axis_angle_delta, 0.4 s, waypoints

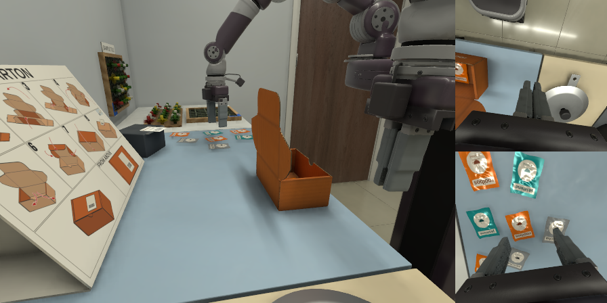R 526 -300 75, 0 2 -100, -31 95 2, 78. L 380 295 121, 8 0 -100, 2 100 1, 6. Base. Camera 629 529 258, -16 -93 -34, -99 17 -2

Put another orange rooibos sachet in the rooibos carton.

right position: 1.1 -2.2 -0.2; rotation: -0.40 -0.12 0.91 1.5
left position: 0.0 0.0 0.0; rotation: -0.51 0.86 0.01 0.1; gripper: 0.8
base: 0.0 0.0 0.0
